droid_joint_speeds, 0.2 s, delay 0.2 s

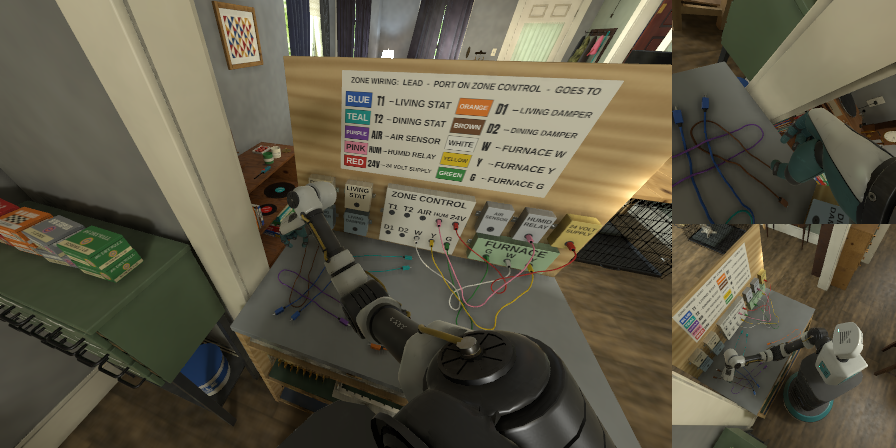R joints 38 16 84 36 -96 -48, 579 -288 1014, 5 -15 -99, 64 76 -8, 17, tips 15 24 124, 15 70 125, 6 43 74, -10 40 66, -21 39 60. Torso joints 440. Base. Head -38 39. Camera 63 -55 1554, 61 -47 -63, -61 -79 0

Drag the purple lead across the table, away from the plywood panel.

[-0.01, 0.01, 0.01, 0.01, 0.00, 0.00, 0.83, 0.000, 0.000, 0.000, 0.000, 0.000, 0.000, 0.000, 0.000, 0.000, 0.000, 0.000, 0.000, 0.000, 0.000, 0.000, 0.000, 0.005, 0.010, 0.08, 0.00, 0.00]
